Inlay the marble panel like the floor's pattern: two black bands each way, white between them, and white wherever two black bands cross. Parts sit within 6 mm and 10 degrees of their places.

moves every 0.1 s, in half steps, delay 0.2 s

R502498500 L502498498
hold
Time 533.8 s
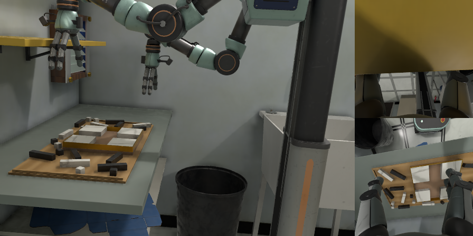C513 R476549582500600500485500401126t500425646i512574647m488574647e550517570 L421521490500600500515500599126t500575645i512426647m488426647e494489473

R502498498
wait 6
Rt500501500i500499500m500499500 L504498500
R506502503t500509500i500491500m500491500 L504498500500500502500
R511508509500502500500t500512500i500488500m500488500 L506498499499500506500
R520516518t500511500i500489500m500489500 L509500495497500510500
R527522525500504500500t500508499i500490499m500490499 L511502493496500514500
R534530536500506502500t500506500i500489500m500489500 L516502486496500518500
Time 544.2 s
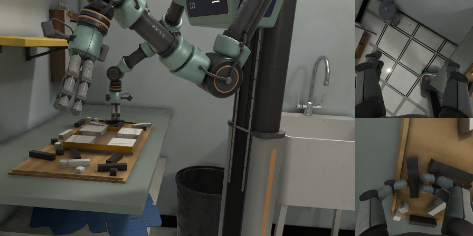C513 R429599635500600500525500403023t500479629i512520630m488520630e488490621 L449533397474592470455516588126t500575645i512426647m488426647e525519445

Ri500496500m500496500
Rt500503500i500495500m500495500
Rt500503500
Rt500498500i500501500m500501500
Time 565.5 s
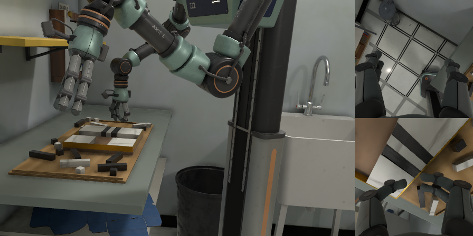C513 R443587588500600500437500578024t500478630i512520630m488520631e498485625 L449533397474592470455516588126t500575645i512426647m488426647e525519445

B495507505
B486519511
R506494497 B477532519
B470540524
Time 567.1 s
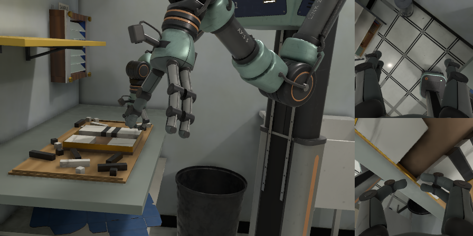C513 R464587560501600500429500570024t500478630i512520630m488520631e515485604 L493533372478592468445516582126t500575645i512426647m488426647e563519429

hold
hold
R493500507
R484498518
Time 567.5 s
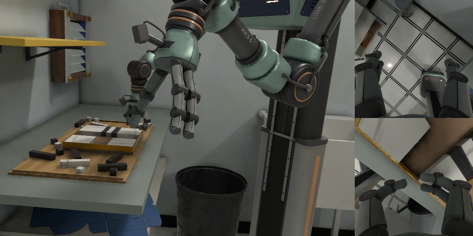C513 R465587560500600500429500570024t500478630i512520630m488520631e515486604 L493533371478592468445516582126t500575645i512426647m488426647e563519428

R466498534
R454502549
R450504567
R452504583
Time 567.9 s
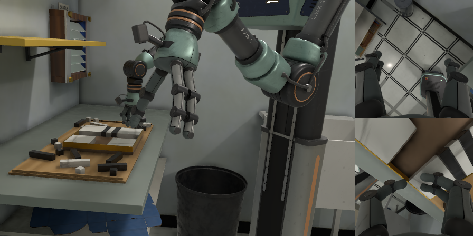C513 R459587566500600500429500570024t500478630i512520630m488520631e512484604 L493533371478592468445516582126t500575645i512426647m488426647e563519428

R470504589
R490504591
R512504592
R528506594
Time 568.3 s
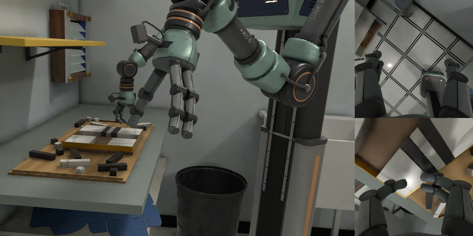C513 R450589584501600500429501570024t500478630i512520630m488520631e507479605 L493533372478592468445516582126t500575645i512426647m488426647e563519429

R539514585500502502500
R540520571
R533522546
R525520527
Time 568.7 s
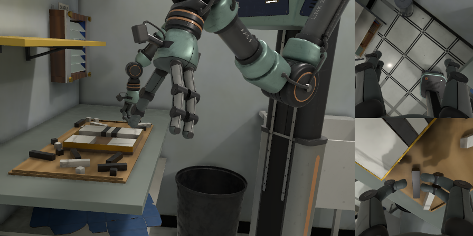C513 R456592603500600500429500571024t500478630i512520630m488520631e506472608 L493533371478592468445516582126t500575645i512426647m488426647e563519428

R513510512
hold
R502496498
hold
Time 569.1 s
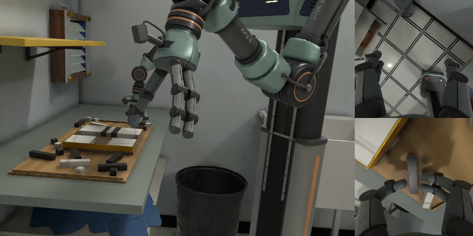C513 R459596608500600499429500571024t500478630i512520630m488520631e510475608 L493533371478592468445516582126t500575645i512426647m488426647e563519428

R502498500
R504506500
R504512498
R504514496
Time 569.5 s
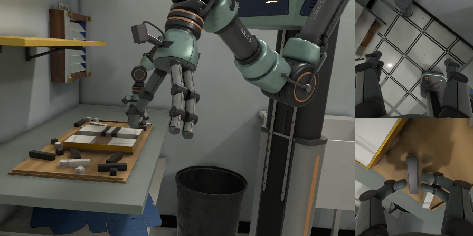C513 R459596608500600500429500571024t500478630i512520630m488520631e510475608 L493533371478592468445516582126t500575645i512426647m488426647e563519428

R502512496
R504508498
hold
R502498500
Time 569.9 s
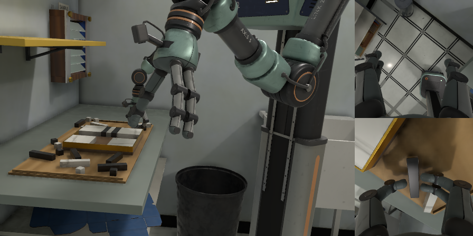C513 R460599608500600500429500571024t500478630i512520630m488520631e512480606 L493533371478592468445516582126t500575645i512426647m488426647e563519428

Rt500505500i500496500m500496500
Rt500506500i500495500m500495500
Ri500495500m500495500
Rt500504500i500495500m500495500
Rt500499500i500499500m500499500
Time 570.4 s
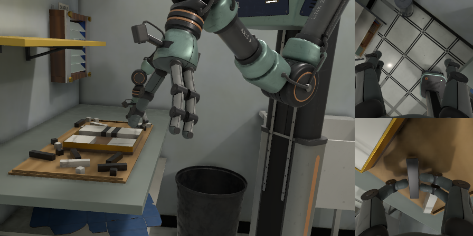C513 R460599608500600500429500571018t500482630i512517631m488517631e512480606 L493533371478592468445516582126t500575645i512426647m488426647e563519428

Rt500502498i500498499m500498499
R504496498i500498498m500498498
R502486500t500503498i500497498m500497498
R500472498i500497499m500497499
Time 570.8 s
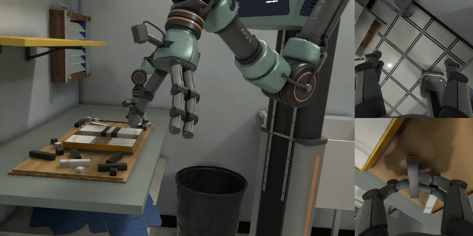C513 R460599608500600500429500571015t500483630i512515631m488515631e512480606 L493533371478592468445516582126t500575645i512426647m488426647e563519428

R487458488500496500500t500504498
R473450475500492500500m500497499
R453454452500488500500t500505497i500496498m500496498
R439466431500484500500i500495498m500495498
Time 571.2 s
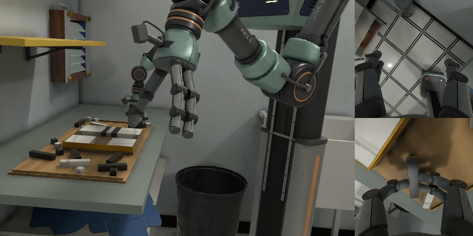C513 R458594607500600500428500570014t500483629i512515630m488515631e508473608 L493533372478592468445516582126t500575645i512426647m488426647e563519428

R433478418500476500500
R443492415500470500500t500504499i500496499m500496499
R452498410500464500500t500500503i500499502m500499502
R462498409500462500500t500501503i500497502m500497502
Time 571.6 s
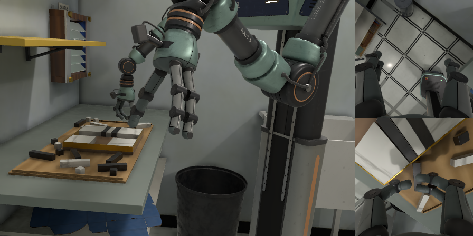C513 R446587594500600500420500560006t500488627i512511629m488511629e503474606 L493533371478592468445516582126t500575645i512426647m488426647e563519428

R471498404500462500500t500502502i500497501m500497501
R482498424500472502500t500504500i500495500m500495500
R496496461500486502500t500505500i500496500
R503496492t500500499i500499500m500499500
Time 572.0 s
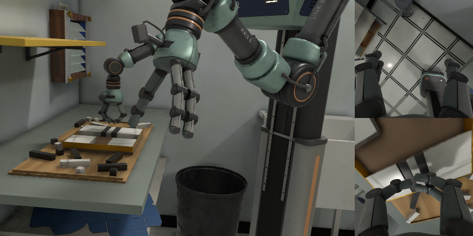C513 R437587574501600500407501536001t500489629i512508631m488508631e503491596 L493533372478592468445516582126t500575645i512426647m488426647e563519428

Rt500504498i500497498m500497498
Rt500506496i500495497m500495497
R505498507500502500500t500503498i500499498m500498498
R510500517500506500500t500493501i500508501m500508501
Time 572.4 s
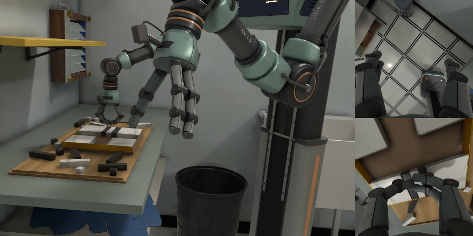C513 R436587569500600500405500530000t500493628i512505630m488505630e504494594 L493533371478592468445516582126t500575645i512426647m488426647e563519429

R520502540500512500500t500485503i500512501m500512501
R529504564500518500500t500485504i500515502m500515502
R539508583500524500500t500490501m500511501
R544510595500530502500
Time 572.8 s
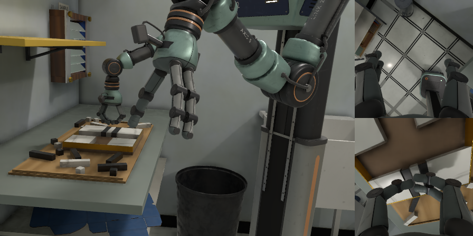C513 R437587573500600500406500534003t500488629i512509630m488509630e504491597 L493533371478592468445516582126t500575645i512426647m488426647e563519428

R540514593500528502500t500499499
R533522578500524500500
R528524557500518500500
R518520534500510500500
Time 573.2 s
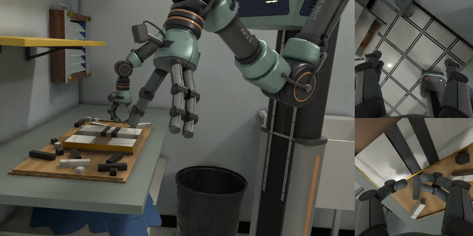C513 R445590593500600500414500552023t500479630i512520631m488520631e505480604 L493533372478592468445516582126t500575645i512426647m488426647e563519429

R510512517
hold
R504496500502500500500
hold
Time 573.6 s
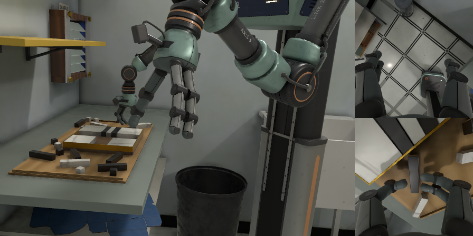C513 R449595602500600499420500560024t500479630i512520631m488520631e508482604 L493533371478592468445516582126t500575645i512426647m488426647e563519428

R502498498
hold
hold
R502504500500502500500
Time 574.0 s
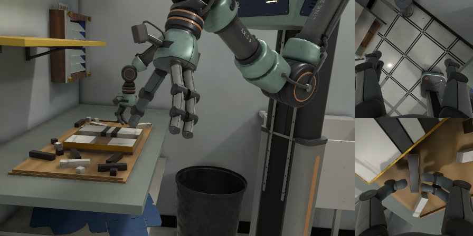C513 R449595602500600500420500560024t500479630i512520631m488520631e508482604 L493533371478592468445516582126t500575645i512426647m488426647e563519428

R500512498
R500516498
R502514500
R502508498
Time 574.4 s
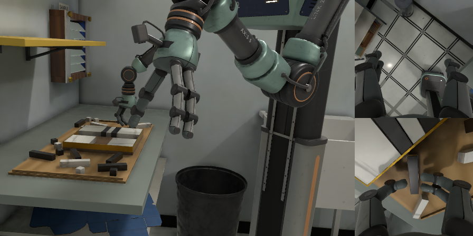C513 R449596602500600500420500560024t500479630i512520631m488520631e508485603 L493533371478592468445516582126t500575645i512426647m488426647e563519428

hold
hold
Rt500504500i500497500m500497500
Rt500506500i500494500m500495500
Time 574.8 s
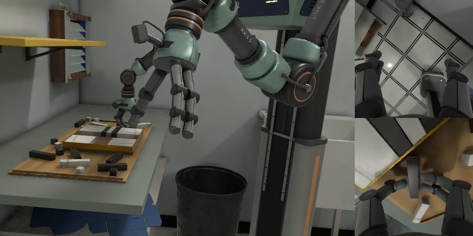C513 R449599602500600500420500560024t500479630i512520631m488520631e508488601 L493533371478592468445516582126t500575645i512426647m488426647e563519428

Rm500495500
Rt500504500i500494500m500495500
Rt500498500i500499499m500495500
Rt500501498i500497498m500498499
Rt500502497m500498498
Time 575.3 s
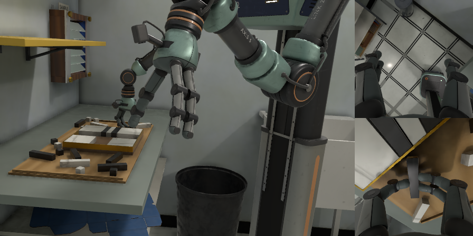C513 R449599602500600500420500560015t500484630i512516632m488516631e508487601 L493533371478592468445516582126t500575645i512426647m488426647e563519428

R504490500t500504498i500496499
R504476500m500498499
R502460500t500505498i500496498
R502452500i500495498m500497499
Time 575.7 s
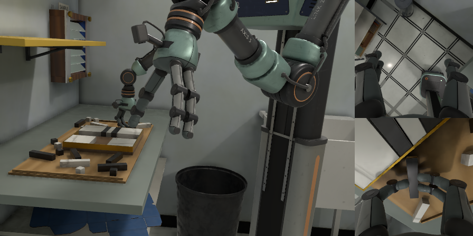C513 R449599602500600500420500560014t500483629i512514631m488514630e508487601 L493533371478592468445516582126t500575645i512426647m488426647e563519428

R502456500t500506497m500496498
R502466496i500494497
R502480486
R499492474498496500500t500507496i500493496m500495498
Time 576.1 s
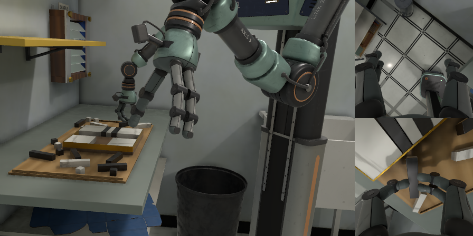C513 R449590602500600500420500560014t500483630i512514631m488514631e505475607 L493533372478592468445516582126t500575645i512426647m488426647e563519428

R494496447498488500500
R491496420500482500500t500509496i500492496m500494498
R487496402500476500500
R486498396500470500500t500510495i500491496m500493497
